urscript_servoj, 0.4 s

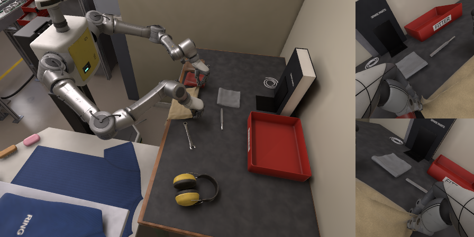R joints 63 46 -54 92 56 -68 51, 772 -163 974, -7 13 -99, 99 14 -5, 0, tips 18 46 135, 25 55 136, 7 53 136, -12 52 132. L joints 66 34 -53 88 49 -74 55, 773 63 977, -7 -13 -99, -99 15 5, 0, tips 18 -45 135, 18 -56 136, 6 -48 132, -11 -51 132. Torso joints 714. Base. Camera 822 -878 1820, -12 61 -78, 98 19 -1
servoj([1.1018, 0.7955, -0.9474, 1.5990, 0.9741, -1.1939, 0.8896]) # right
rq_move(255) # right
set_thumb([0.018, 0.046, 0.135]) # right
set_index([0.025, 0.055, 0.136]) # right
set_middle([0.007, 0.053, 0.136]) # right
set_ring([-0.012, 0.052, 0.132]) # right
servoj([1.1443, 0.5847, -0.9294, 1.5291, 0.8553, -1.2943, 0.9673]) # left
rq_move(255) # left
set_thumb([0.018, -0.045, 0.135]) # left
set_index([0.018, -0.056, 0.136]) # left
set_middle([0.006, -0.048, 0.132]) # left
set_ring([-0.011, -0.051, 0.132]) # left
set_torso([0.714])
set_base([0.000, 0.000, 0.0000])

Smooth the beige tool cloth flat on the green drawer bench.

servoj([1.1300, 0.7539, -0.9575, 1.4950, 1.0047, -1.1827, 0.8326]) # right
set_thumb([0.021, 0.073, 0.122]) # right
set_index([0.021, 0.037, 0.128]) # right
set_middle([0.006, 0.043, 0.131]) # right
servoj([1.1701, 0.5498, -0.9357, 1.4219, 0.8841, -1.2671, 0.9133]) # left
set_thumb([0.022, -0.075, 0.122]) # left
set_index([0.021, -0.038, 0.129]) # left
set_middle([0.006, -0.046, 0.131]) # left
set_ring([-0.011, -0.052, 0.132]) # left
